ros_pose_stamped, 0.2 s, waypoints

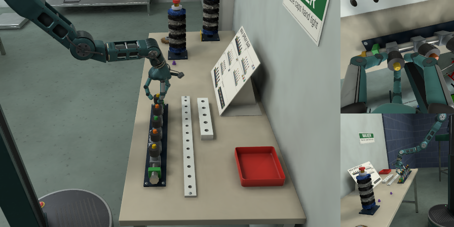R 561 -41 103, -19 -9 -98, -88 -43 21, 41, tips 0 -33 152, 23 13 152, -24 14 152. Base. Camera 143 -1209 895, 31 75 -58, 92 -40 -3
pose: {position: {x: 0.5605, y: -0.0414, z: 0.1025}, orientation: {x: 0.843, y: -0.527, z: -0.056, w: 0.090}}
gripper: {position: 0.0414}
thumb: {thumb_x: 0.0000, thumb_y: -0.0334, thumb_z: 0.1516}
index: {index_x: 0.0227, index_y: 0.0131, index_z: 0.1521}
middle: {middle_x: -0.0237, middle_y: 0.0137, middle_z: 0.1522}
base: {forward: 0.0000, left: 0.0000, turn_left: 0.000}

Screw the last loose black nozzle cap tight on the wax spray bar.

pose: {position: {x: 0.5609, y: -0.0415, z: 0.1029}, orientation: {x: 0.843, y: -0.527, z: -0.056, w: 0.090}}
gripper: {position: 0.0479}
thumb: {thumb_x: 0.0000, thumb_y: -0.0347, thumb_z: 0.1515}
index: {index_x: 0.0272, index_y: 0.0161, index_z: 0.1522}
middle: {middle_x: -0.0276, middle_y: 0.0161, middle_z: 0.1522}
base: {forward: 0.0001, left: 0.0000, turn_left: 0.000}
